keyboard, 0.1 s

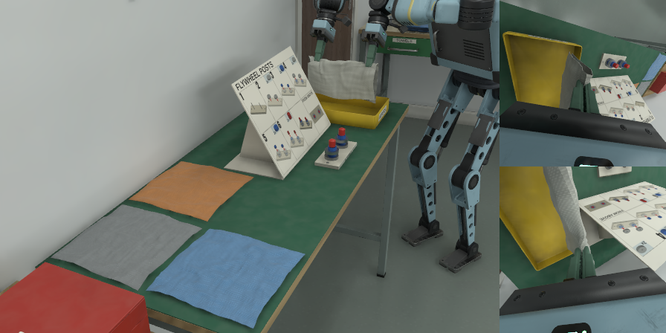R 218 521 1812, -24 87 -43, -41 -49 -77, 2. L 379 521 1722, -24 86 -44, -41 -50 -76, 2. Base. Camera 721, -2 46 89, 100 4 0

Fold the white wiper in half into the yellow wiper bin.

R> a4 f4 s4 L> a4 f4 s2
